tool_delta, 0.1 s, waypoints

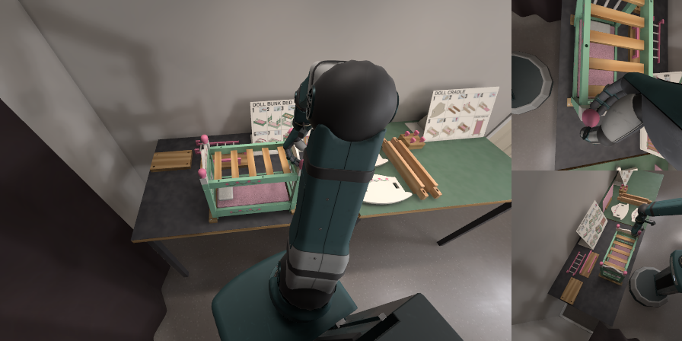R 168 554 505, 51 80 -32, -67 60 44, 33, tips 15 23 124, 21 71 125, 4 71 125. Base. Camera 895, 0 77 64, 100 0 0

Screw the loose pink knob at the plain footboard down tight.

R503499501500435412501t500500500i500500500m499500500 B500500500
